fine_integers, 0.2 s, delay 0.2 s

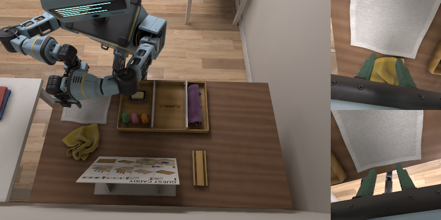R 361 -53 148, -1 -1 -100, 30 -96 1, 44. L 529 -4 153, 0 0 -100, -30 95 0, 44. Base. Camera 779 596 1157, -37 -13 -92, -37 93 1
36060,-5331,14799,30999,4690,-101,4364,52923,-441,15289,-4788,31035,35,4403,0,0,0

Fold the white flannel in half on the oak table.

36065,-5306,13097,31000,4690,-95,4575,52826,-494,13505,-4787,31033,37,4703,-4,-14,-1
